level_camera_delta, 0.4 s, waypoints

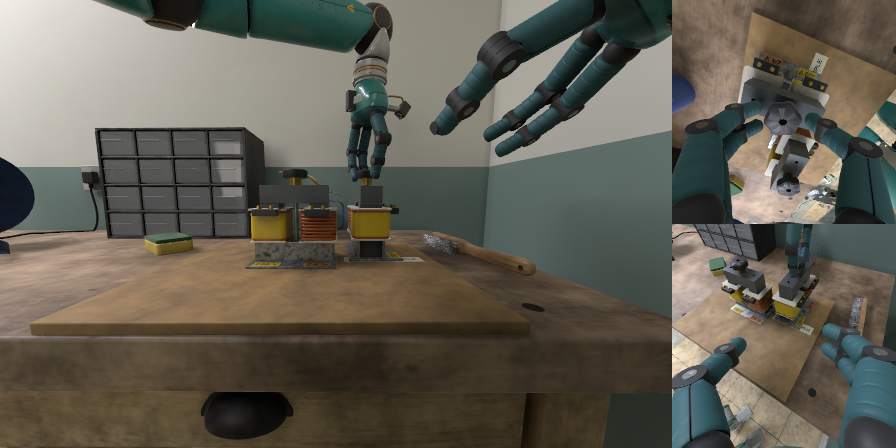R 140 -66 229, -44 56 70, 85 0 53, 85, tips 0 -51 145, 12 50 147, -12 51 147. L 57 -46 422, -1 100 -1, 29 0 -96, 46, tips 0 32 145, 12 -32 146, -12 -31 146. Base. Camera 116, 0 12 99, 100 0 0

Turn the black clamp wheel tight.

R500500500500500500501t500500500i500500500m500501500 L500498500500402500501i500500500m500500500 B500500500
